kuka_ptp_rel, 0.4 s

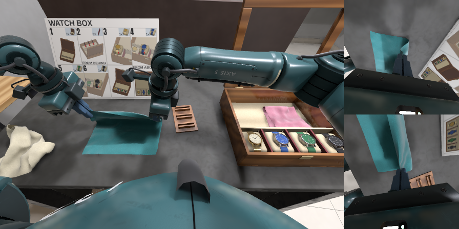R joints 88 9 -86 100 -98 81 -4, 397 87 87, 10 21 -97, 99 8 12, 2. L joints 122 79 -123 123 -83 72 135, 385 300 91, 15 -19 -97, 99 6 14, 2. Torso joints 258. Base. Head 6 49. Camera 107 8 433, 66 7 -75, 10 -100 0

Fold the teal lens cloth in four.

R: PTP_REL {A1 -0.49, A2 -0.47, A3 -2.12, A4 5.04, A5 -5.11, A6 -1.08, A7 6.11}
R: GRIP(1.4)
L: PTP_REL {A1 -0.63, A2 6.07, A3 -0.58, A4 5.92, A5 -6.46, A6 -1.27, A7 1.57}
L: GRIP(0.0)
